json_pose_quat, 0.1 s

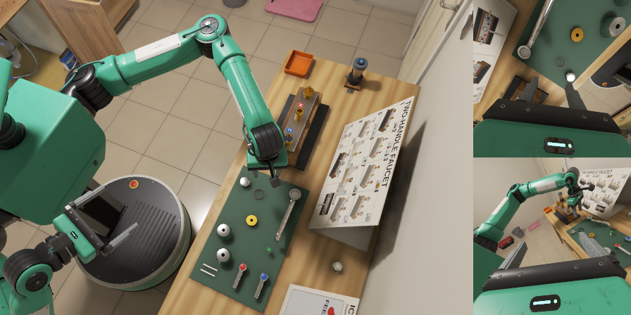R 389 -54 1180, 27 90 -35, 91 -36 -23, 110. L 645 252 959, 1 0 -100, -90 -43 -1, 56. Base. Camera 798 -145 1937, -24 38 -90, 91 40 -7
{"right": {"position": [0.389, -0.054, 1.180], "rotation": [0.393, -0.714, -0.407, -0.413], "gripper": 0.110}, "left": {"position": [0.645, 0.252, 0.959], "rotation": [0.002, -0.845, 0.536, -0.002], "gripper": 0.056}, "base": [0.000, 0.000, 0.000]}

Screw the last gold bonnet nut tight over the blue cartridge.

{"left": {"position": [0.643, 0.205, 0.948], "rotation": [-0.002, -0.882, 0.471, -0.003]}}
